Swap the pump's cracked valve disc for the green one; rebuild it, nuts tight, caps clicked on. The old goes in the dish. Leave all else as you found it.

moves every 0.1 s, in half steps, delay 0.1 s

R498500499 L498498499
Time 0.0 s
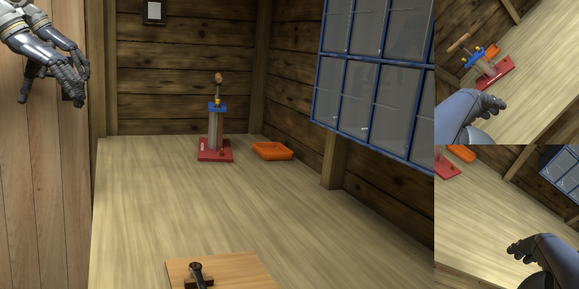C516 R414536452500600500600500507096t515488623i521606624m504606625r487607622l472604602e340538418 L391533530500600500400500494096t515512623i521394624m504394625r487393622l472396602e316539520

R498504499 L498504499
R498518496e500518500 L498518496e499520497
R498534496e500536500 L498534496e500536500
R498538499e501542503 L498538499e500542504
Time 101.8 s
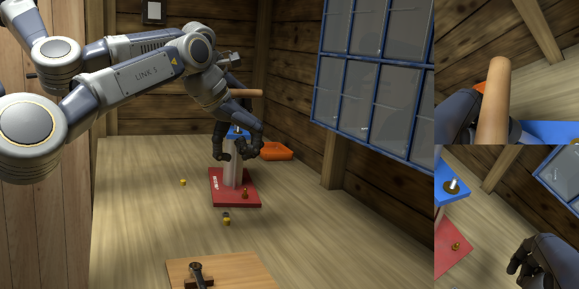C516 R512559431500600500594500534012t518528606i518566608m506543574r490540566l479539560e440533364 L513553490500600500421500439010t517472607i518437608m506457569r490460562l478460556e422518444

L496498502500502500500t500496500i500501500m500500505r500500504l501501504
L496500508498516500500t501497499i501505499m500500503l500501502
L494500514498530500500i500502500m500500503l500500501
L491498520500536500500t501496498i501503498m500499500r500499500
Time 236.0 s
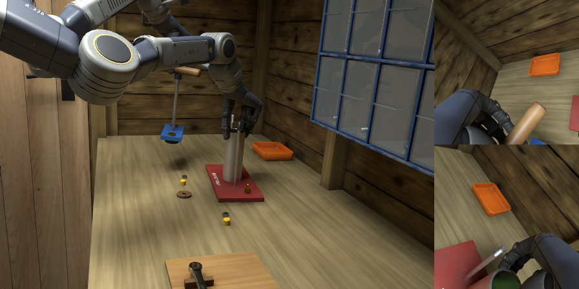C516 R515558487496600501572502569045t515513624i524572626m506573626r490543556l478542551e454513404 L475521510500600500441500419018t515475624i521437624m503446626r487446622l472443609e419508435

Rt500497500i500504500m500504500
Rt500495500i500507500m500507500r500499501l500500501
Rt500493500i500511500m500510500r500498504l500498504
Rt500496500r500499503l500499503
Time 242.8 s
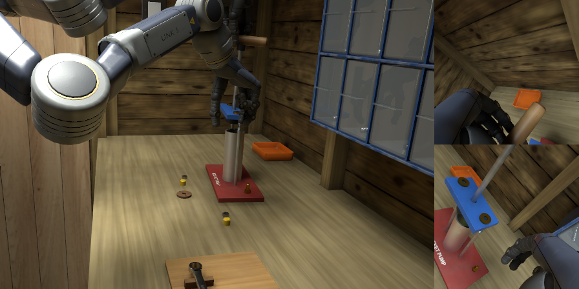C516 R509542450496600501579502561061t515509624i524585626m506584626r490540566l478539559e452521373 L513500486506600501451504413018t515475625i521437624m503446626r487446622l472443609e431489442

L500508502e500498500
L502508502
L502506500
L500506502
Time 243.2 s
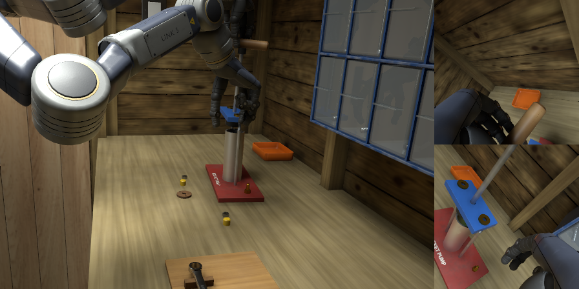C516 R509542450496600501579502561061t515509624i524585626m506584626r490540566l478539559e452521373 L514502486506600501451504413018t515475625i521437624m503446626r487446622l472443609e431489442

L500504502
hold
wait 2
L496496500
L498494500
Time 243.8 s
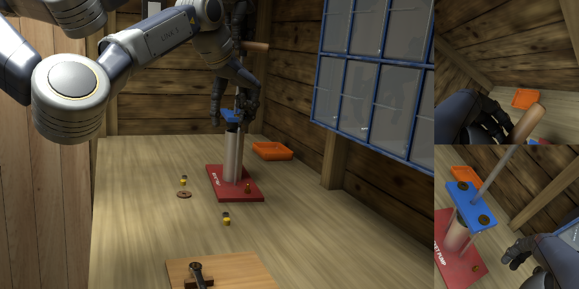C516 R509542450496600501579502561061t515509624i524585626m506584626r490540566l478539559e452521373 L515503486506600501451504413018t515475625i521437624m503446626r487446622l472443609e431489442

L500492498
L500492500500498500500
L498492500t498488497m501511495
L498492500
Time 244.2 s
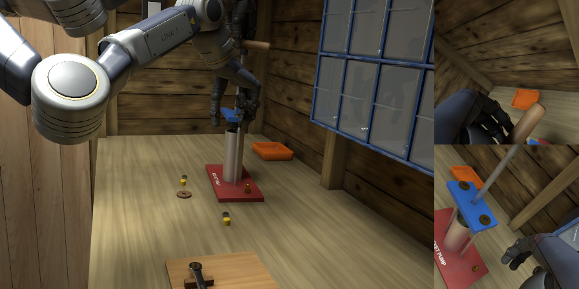C516 R509542450496600501579502561061t515509624i524585626m506584626r490540566l478539559e452521373 L515502486506600501452503412018t515475625i521437624m503446626r487446622l472443609e432488443

R496498502
L498494500
hold
hold
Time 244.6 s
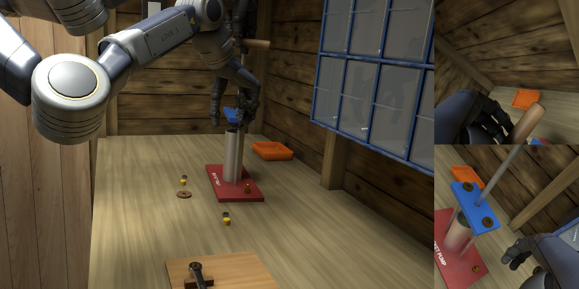C516 R509542450496600501579502561061t515509624i524585626m506584626r490540566l478539559e452521373 L515501486506600501452503412018t515475625i521437624m503446627r487446622l472443609e432488443

L496496502500498498500
L494496502
L494500500500498500500
L496506500
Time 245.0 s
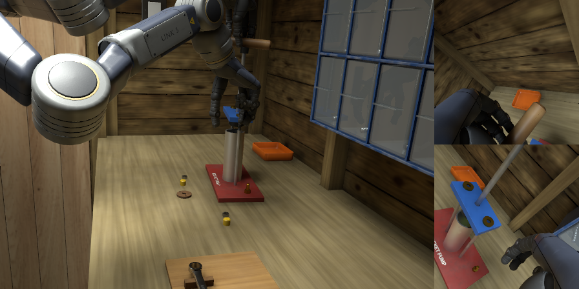C516 R509542450496600501579502561061t515509624i524585626m506584626r490540566l478539559e452521373 L515501486507600501453504412018t515475625i521437624m503446627r487446622l472443609e432488443

L496510502
L496510502
hold
L498500500
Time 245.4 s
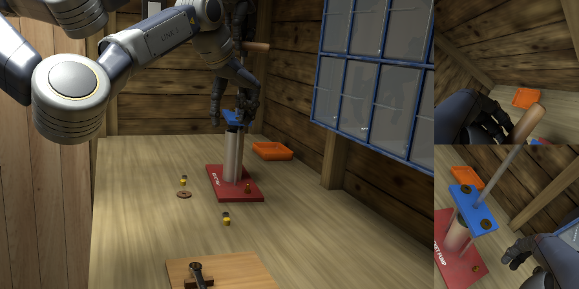C516 R509542450496600501579502561061t515509624i524585626m506584626r490540566l478539559e452521373 L515503486506600501453504412018t515475625i521436624m503446627r487446622l472443609e431490442

hold
L496498502
hold
hold
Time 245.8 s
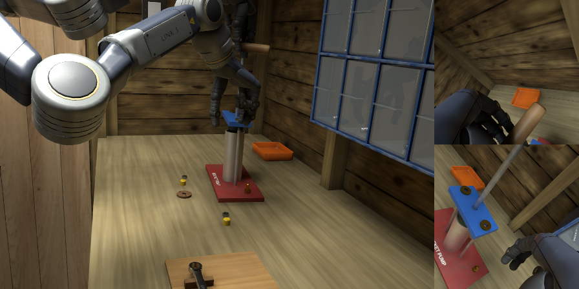C516 R509542450496600501579502561061t515509624i524585626m506584626r490540566l478539559e452521373 L515504486506600501453504412018t515475625i521437624m503446627r487446622l472443609e431490442

hold
R496508492 L492498504
R495522482 L488500508
R493534474 L486500510
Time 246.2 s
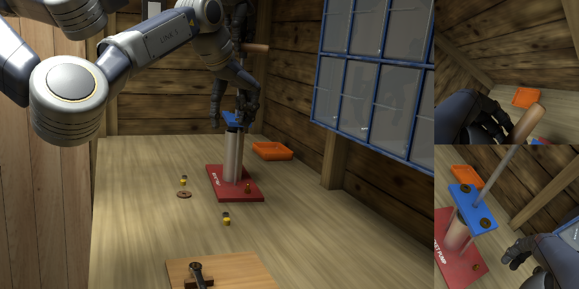C516 R509544448496600501579502561061t515509624i524585626m506584626r490540566l478539559e450523371 L514504486506600501453504412018t515475625i521437624m503446627r487446622l472443609e431491442

R491542466 L488502508
R489556458 L492506506
R490568456500502500500 L494512502
R493574464500508500500e461534481 L496514500
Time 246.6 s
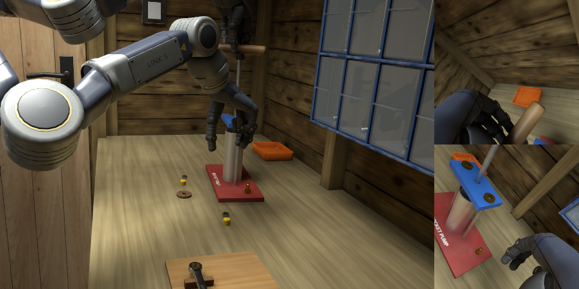C516 R507556439496600501580502560061t515509624i524585626m506584626r490540566l478539559e442531365 L513506487506600501453504412018t515474625i521436624m503446627r487446622l472443609e430493442

R497572480500514500500e468530491 L498514502
R502572496500524500500e476528509 L498514502
R506572506500530500500 L496518502
R508566512498528500500 L496530502
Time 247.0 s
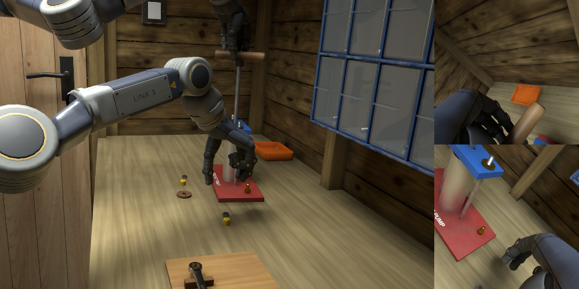C516 R508573437496600503589502546061t515509624i524585626m506584626r490540566l478539559e436538366 L513510487506600501453504412018t515474625i521436624m503446627r487446622l472443609e430495441

R506558514498524500500 L496544502
R504540510500518498500 L496550502e492526500
R502522506500512498500 L498550502e492524500
L496550502e492526502
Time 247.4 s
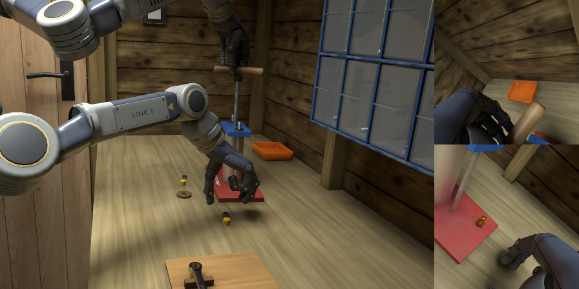C516 R510582439497600503594502533061t515509624i524585626m506584626r490540566l478539559e434540370 L513521487506600501453503412018t515474625i521436624m503446627r487446622l472443609e427501441

R498500502 L496548502e492528504
L498538500e494522504
L498526500e498514504
L496510502e500506502
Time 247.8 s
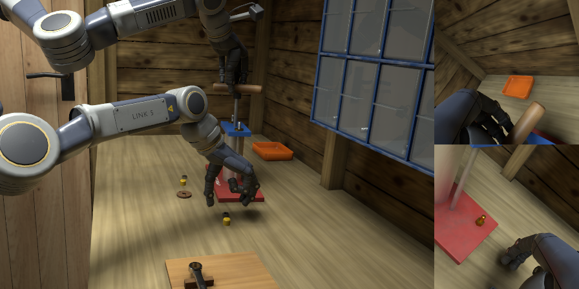C516 R510583439497600502594502533061t515509624i524585626m506584626r490540566l478539559e434540371 L513530487506600501453504412018t515474625i521436624m503446627r487446622l472443609e426506441

L496500502
hold
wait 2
Rt500498500i499503500m499495498
Rt500492501i497510501m498481489
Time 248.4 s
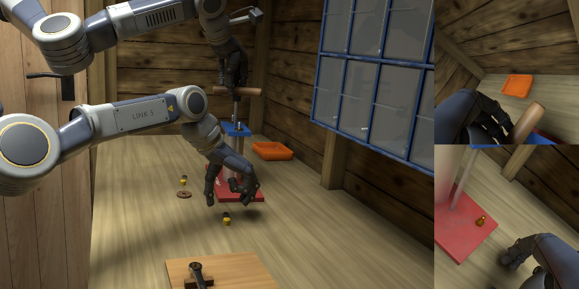C516 R510583439497600503594502533061t515509624i523585626m506584625r490540566l478539559e434540371 L513530487506600501453504412018t515474625i521436624m503446627r487446622l472443609e425507441

Rt500484500i494517499m499463468
Rt500482499i494517498m500466460
Rt500487498i495511497m502480462
Rm501494479
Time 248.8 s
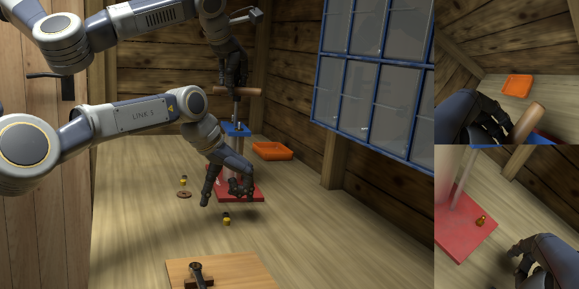C516 R510583439497600502594502533070t515490624i517604624m506544584r490540566l478539559e434540371 L513530487506600501453504412018t515474625i521436624m503446627r487446622l472443609e425507441

hold
Ri499500500m500500497
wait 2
Rt500502501i500494502 Lt499490498m501510495
Rt500510501i500484500 Lt500496499i500501500m501504498
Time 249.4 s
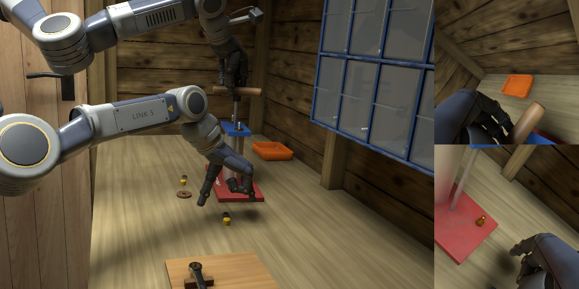C516 R510583439497600502594502533072t515488623i515606624m506544575r490540566l478539559e434540371 L513530487506600501453504412018t515474625i521436624m503446627r487446622l472443609e425507441

Rt500512501i500484499 Lt500501500i500499500m500499500
Rt500513501i500488495 Lt500502500i500498500m500498500r500498500l500498500
Ri500488484 Lt500503500i500496500m500497500r500496500l500496500
Ri501489485 Lt500504499i500495500m500496499r500495500l500495500
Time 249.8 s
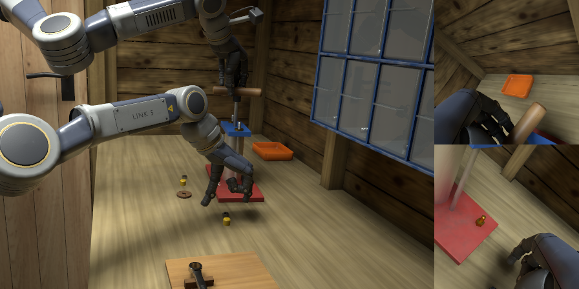C516 R510583439497600502594502533049t515502627i515587622m506544575r490540566l478539559e434540371 L513530487506600501453504412022t515476625i521435624m503443627r487445622l472443609e425506441

Rt500501497i501490488 Lt500508500i500489501m500485499r500484500l498485500
Rt500504493i501491496 Lt500507500i500488501m501484499r500481500l500483500
Rt500509486 L498500502t500503500i500493501m501485499r500484500
Rt501511483 Li500499500l501492500
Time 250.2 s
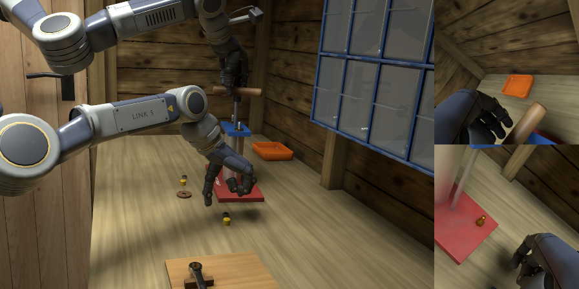C516 R510583439497600503594502533036t516507622i517572608m506544575r490540566l478539559e434540371 L513530487506600501453504412042t515484625i521423625m503429626r487428622l471427609e426506441

Rt501510487i501495500
Rt501510494
Rt501511498
Rt500502500
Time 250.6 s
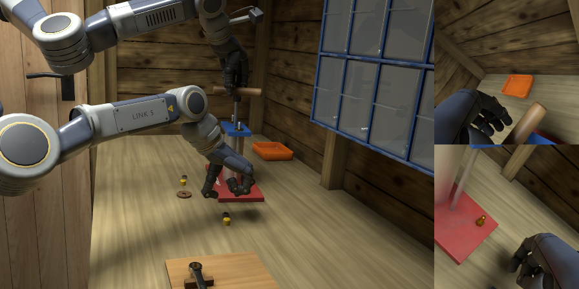C516 R510583439497600502594502533020t517520607i518567608m506544574r490540566l478539559e434540371 L513530487506600501453504412044t515483624i521424625m504424625r487423622l472422609e426506441

Rt500498500
Rt500501500
hold
Rt500505500
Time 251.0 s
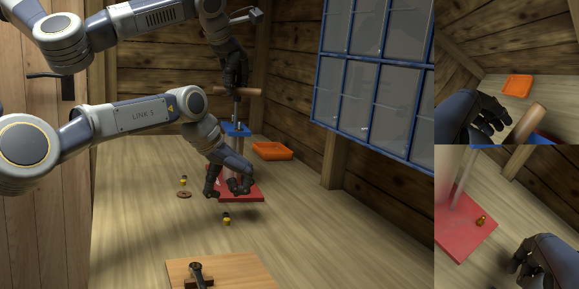C516 R510583439497600502594502533017t517523607i518566608m506544574r490540566l478539559e434540371 L513530487506600501453504412044t515483624i521424625m504424625r487423622l472422609e426507441

Rt500501500i500499500 L496498502
Rt500504499i500496499m500500498r500500498l501500499 L476498503
Rt500500499i500499500m500500499r500501500l501500500 L450500506
Rt500501500i499501500m500500501r500500501 L438500504
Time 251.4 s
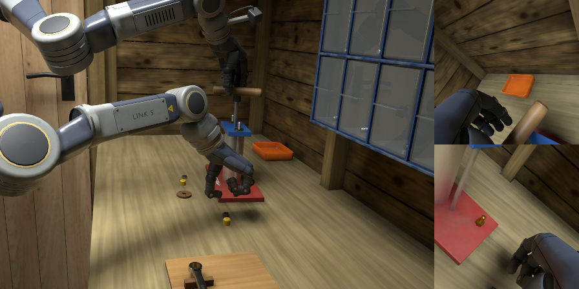C516 R510583439497600502594502533012t517527606i518564607m506544573r490540565l479539559e434540371 L510530488506600501453504412044t515483624i521424625m504424625r487423622l472422609e422509439

Rm500500501r500500501l500500501 L440500500
Ri500502500 L454500486e471510481
R498500500 L471500469
L485498461
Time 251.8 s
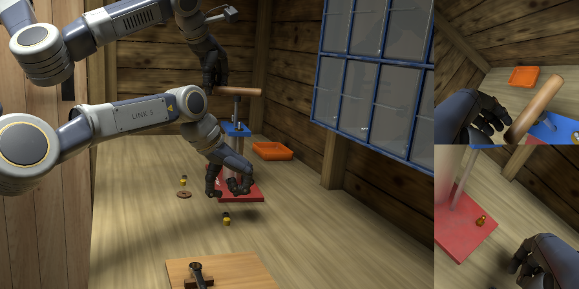C516 R509582439497600502594502533013t517527606i517567607m506543574r490540566l479539560e434540371 L499530486507600501453504412044t515483624i521424625m504424625r487423622l472422609e415512434

L491498464
L484500495
R498498502 L471502533
L470510545500508502500
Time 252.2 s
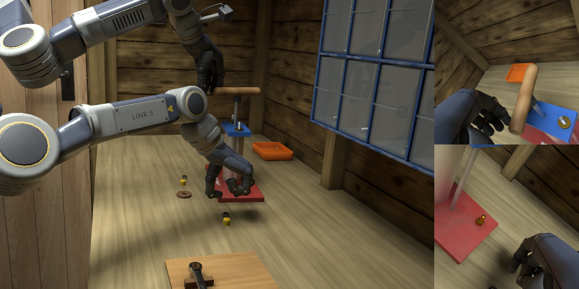C516 R510583439497600503594502533013t517527606i518567607m506543574r490540566l479539560e434540371 L496531482506600501453504412044t515483624i521424625m504424625r487423622l472422609e412514433

L477520539500520502500e492514502
L483528529500528502500
L485532522500532504500
L487536518500534504500
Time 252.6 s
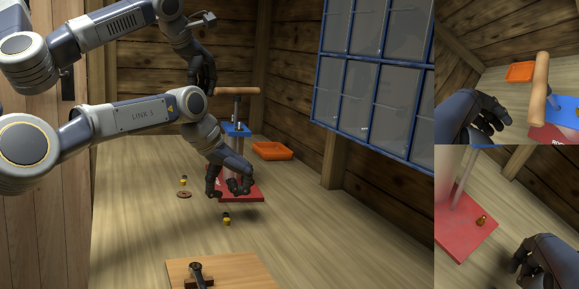C516 R509583439497600502594502533013t517527606i518567607m506543574r490540566l479539560e434540371 L491536489504600500439503420044t515483624i521424625m504424625r487423622l472421609e410518434

L487538518502536502500
L487538518502536502500
L487538516500534504500
L488542512500532504500
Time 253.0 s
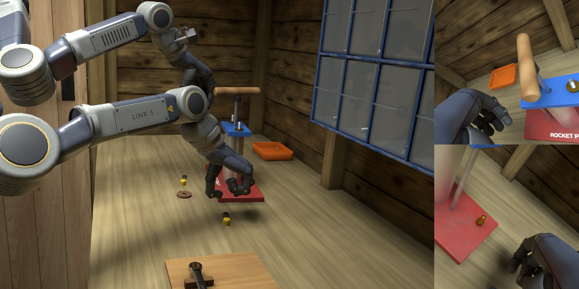C516 R509583439497600503594502533013t517527606i518567607m506543574r490540566l479539560e434540371 L489544493502600500420501440044t515483624i521424625m504424625r487423622l472421609e408524437

L488550510500530502500
L486566508500524500500e477534517
L484580503500516500500e465538517
L484588497500514500500e459542521
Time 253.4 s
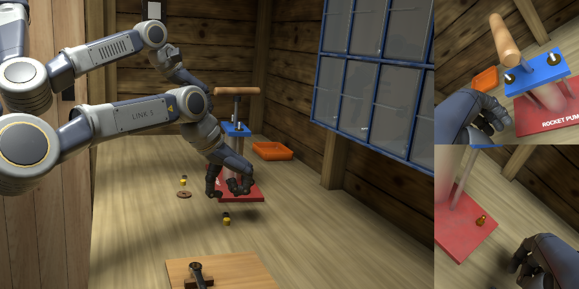C516 R510583439497600502594502533013t517527606i518567607m506543574r490540566l479539560e434540371 L486557494500600500410500457044t515483624i521424625m504424625r487423622l472421609e403532441

L486590496500514500500e457544523
L486582496500512500500e461538523
L488570496500510500500
L490552496500508500500
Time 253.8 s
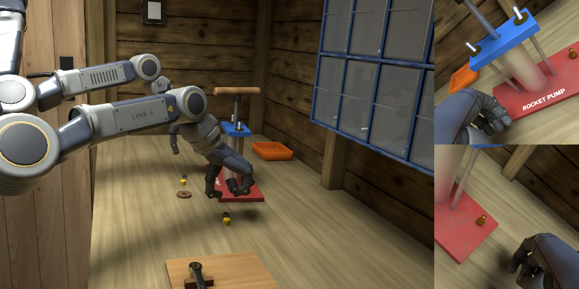C516 R509583439497600502594502533013t517527606i518567607m506543574r490540566l479539560e434540371 L483576493500600500406500466044t515483624i521424625m504424625r487423622l472421609e394540446

L492532498
L496514498
hold
hold
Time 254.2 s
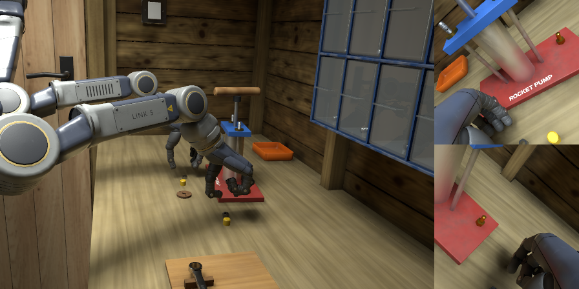C516 R509583439497600502594502533013t517527606i518567607m506543574r490540566l479539560e434540371 L483582493500600500405500469044t515483624i521424625m504424625r487423622l472421609e392542447

hold
hold
hold
L500498500
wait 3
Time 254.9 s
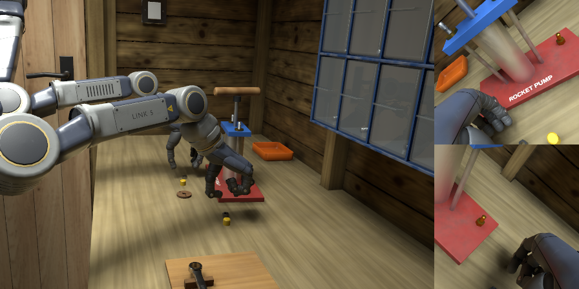C516 R509583439497600502594502533013t517527606i518567607m506543574r490540566l479539560e434540371 L483582493500600500405500468044t515483624i521424625m504424625r487423622l472421609e392542447

Li500499500
Lt500505501i499493501m500507497r500503499l501500500
Lt500515501i497483501m501525482r501520490l502512498
Lt500524500i495476500m501529466r502535469l506533485
Lt501524498i496478497m502523455r503532452l506537467
Lm501510470r502517460l504526456
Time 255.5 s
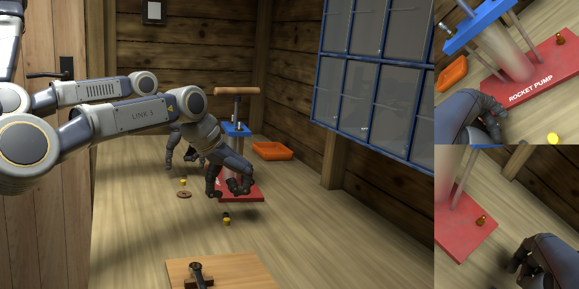C516 R509583439497600502594502533013t517527606i518567607m506543574r490540566l479539560e434540371 L483582493500600500405500468064t515506625i516400625m505454591r489457592l477453595e392542447

Lr501503475l501509466
Lt500502499m500500495l500501485
Lm500500496r500499495l501500495
Lr500500499l500499497
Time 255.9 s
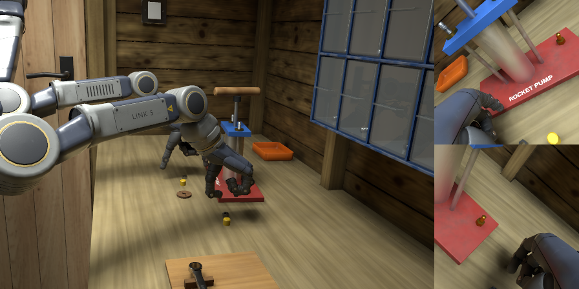C516 R509583439497600502594502533013t517527606i518567607m506543574r490540566l479539560e434540371 L483582493500600500405500468071t515512623i516394623m506456575r490460567l478462562e392542447

Lr500499499
Ll500499499
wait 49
R498516498500504500500 Lt499489502i499512502
R496532496500506500500 Lt500484501i499519497
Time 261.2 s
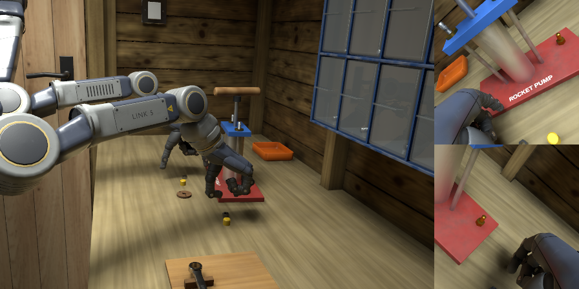C516 R510584439497600503595502532013t517527606i518567607m506543574r490540566l479539560e434541371 L483582493500600500405500468068t515510623i515397624m506457574r490459566l479461560e392542447

R496534498500504500500 Lt500483497i500517495
R498530500 Lt500488492i500514486
R498526500 Lt501487484i501511486
R498518500 Lt500491486i501511489
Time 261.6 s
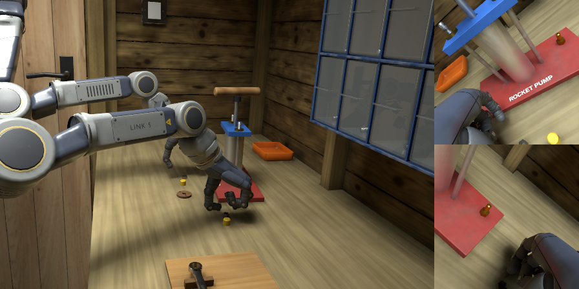C516 R509591439496600503595503530013t517527606i518567607m506543574r490540566l479539560e432542372 L483582493500600500405500468036t516490616i515420612m506457574r490459566l479461560e392542447

R498508500 Lt501488490i502510496
R498502500 Lt501489496
Lt501490499i500505500
Rt501504500i500496500 Lt500498500i500504500
